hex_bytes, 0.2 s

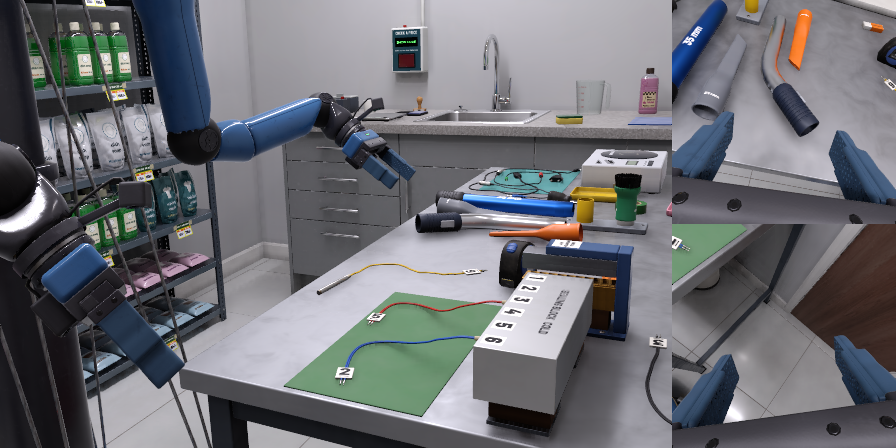R -170 276 573, 64 76 -14, 28 -40 -87, 94. L 120 273 1415, 71 61 -36, -43 -3 -90, 94. Base. Camera 382, -1 25 97, 100 4 0

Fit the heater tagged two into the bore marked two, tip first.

89D7E785A7DD7E954E6CF800800800800800800000800800800
